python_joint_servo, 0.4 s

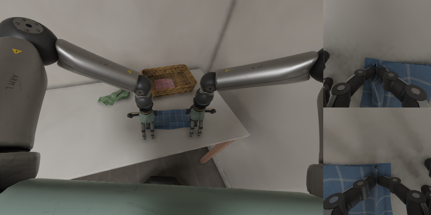R joints 106 30 -127 111 -58 3 -20, 484 -163 24, 2 1 -100, -99 -12 -2, 0, tips 0 -10 144, 23 77 145, 0 7 145, -23 77 145. L joints 108 18 -127 113 -55 3 6, 458 94 23, 3 1 -100, 99 11 3, 0, tips 0 8 146, 23 -78 145, 0 -8 148, -23 -78 145. Torso joints 694. Base. Camera 130 3 613, 61 3 -79, 4 -100 0
right.servo_j([1.858, 0.530, -2.213, 1.931, -1.010, 0.046, -0.347])
right.gripper.move(0.000)
right.move_thumb(0.000, -0.010, 0.144)
right.move_index(0.023, 0.077, 0.145)
right.move_middle(0.000, 0.007, 0.145)
right.move_ring(-0.023, 0.077, 0.145)
left.servo_j([1.883, 0.319, -2.223, 1.965, -0.966, 0.044, 0.112])
left.gripper.move(0.000)
left.move_thumb(0.000, 0.008, 0.146)
left.move_index(0.023, -0.078, 0.145)
left.move_middle(0.000, -0.008, 0.148)
left.move_ring(-0.023, -0.078, 0.145)
torso.move(0.694)
base.move(0.000, 0.000, 0.000)

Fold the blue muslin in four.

right.servo_j([1.847, 0.529, -2.215, 1.927, -1.005, 0.037, -0.349])
right.move_thumb(0.000, -0.013, 0.144)
right.move_index(0.023, 0.096, 0.135)
right.move_middle(0.000, 0.010, 0.146)
right.move_ring(-0.023, 0.095, 0.134)
left.servo_j([1.873, 0.318, -2.227, 1.964, -0.962, 0.033, 0.112])
left.move_thumb(0.000, 0.006, 0.144)
left.move_index(0.023, -0.095, 0.135)
left.move_middle(0.000, -0.003, 0.145)
left.move_ring(-0.023, -0.095, 0.134)
